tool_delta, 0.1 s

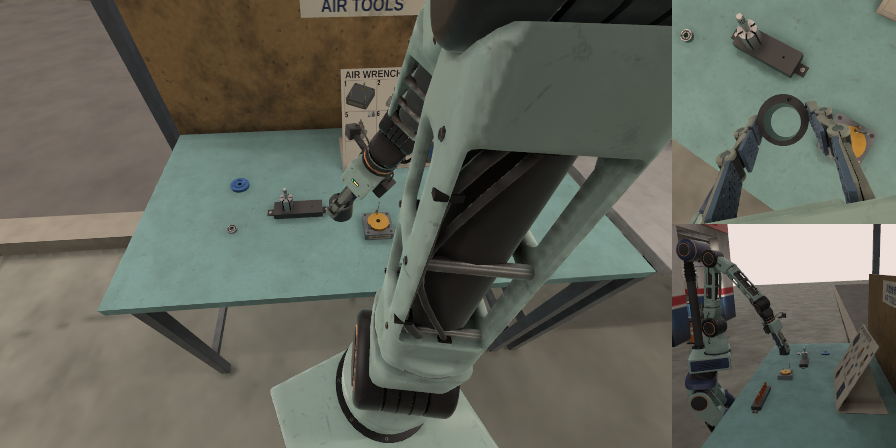R 17 487 455, -33 90 28, 66 1 76, 57. Camera 624, 0 78 63, 100 0 0

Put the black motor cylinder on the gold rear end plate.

R474544479494500512488
